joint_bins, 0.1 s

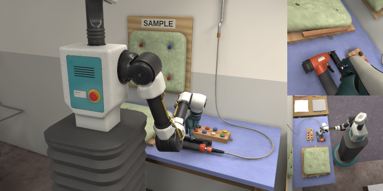R joints 11 12 101 23 -89 -20, 446 -261 71, -20 -6 -98, 88 42 -21, 71, tips 15 -12 123, 15 105 124, 6 43 76, -10 40 67, -21 38 62. Torso joints 451. Base. Camera -877 -538 749, 88 36 -32, 37 -93 -1

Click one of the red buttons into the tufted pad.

129 129 130 129 125 129 150 128 133 128 128 120 124 128 128 128 128 128 128 128 128 128 128 128 128 128
